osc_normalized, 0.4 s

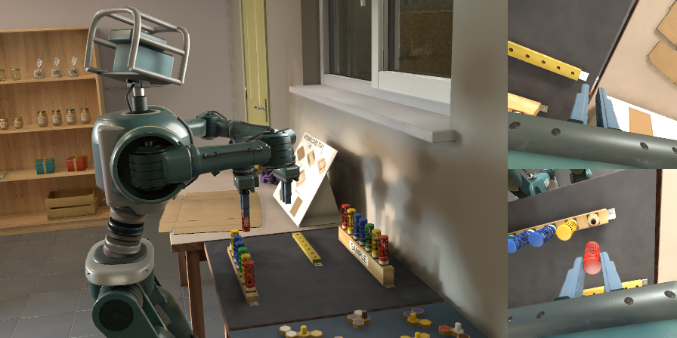R 309 146 144, 0 0 -100, -2 100 0, 24. L 470 291 127, -1 0 -100, -18 98 0, 12. Base. Camera 92 -1508 670, 15 96 -23, 99 -16 -5

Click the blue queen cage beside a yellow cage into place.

[-0.213, 0.057, -0.188, 0.000, 0.000, 0.000, 0.61, 0.000, 0.000, 0.000, 0.000, 0.000, 0.000, 0.78, 0.000, 0.000, 0.000]
